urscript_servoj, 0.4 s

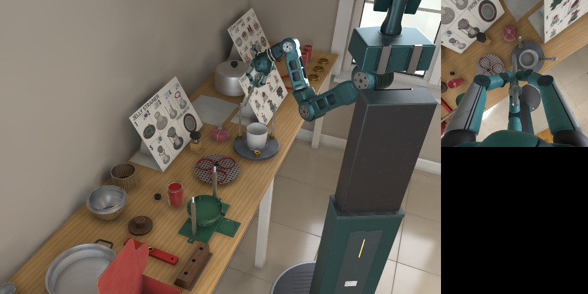R joints -31 37 111 34 -98 141, 493 328 1203, 28 22 -93, -6 -97 -25, 5, tips 0 -10 151, 10 6 152, -10 6 152. Torso joints 812. Base. Camera -1181 572 2144, 79 -4 -61, -5 -100 0
servoj([-0.5438, 0.6533, 1.9335, 0.5888, -1.7161, 2.4670])
rq_move(246)
set_thumb([0.000, -0.010, 0.151])
set_index([0.010, 0.006, 0.152])
set_middle([-0.010, 0.006, 0.152])
set_torso([0.812])
set_base([0.000, 0.000, 0.0000])

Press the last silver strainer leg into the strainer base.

servoj([-0.5609, 0.4944, 1.9530, 0.6254, -1.7128, 2.3720])
rq_move(222)
set_thumb([0.000, 0.011, 0.138])
set_index([-0.019, -0.011, 0.129])
set_middle([0.017, -0.011, 0.130])
